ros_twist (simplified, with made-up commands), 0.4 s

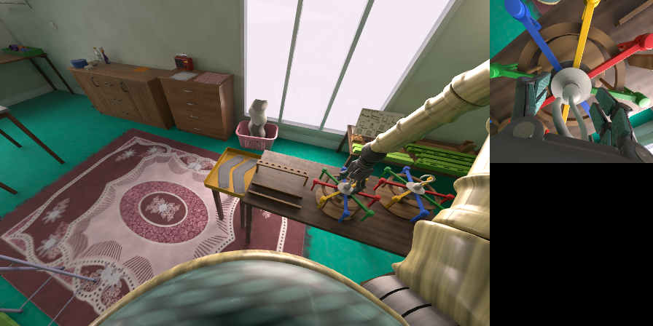R 564 -616 177, 1 -1 -100, 98 21 1, 80. Base. Head -8 46. Camera 130 -12 871, 69 -10 -72, -14 -99 0

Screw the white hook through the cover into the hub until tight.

twist: {linear: {x: -0.001, y: 0.001, z: -0.001}, angular: {x: 0.00, y: 0.00, z: 1.81}}
gripper: {position: 0.046}
cmd_vel: {linear: {x: 0.000, y: 0.000}, angular: {z: 0.000}}
head: {pan: 0.00, tilt: 0.00}
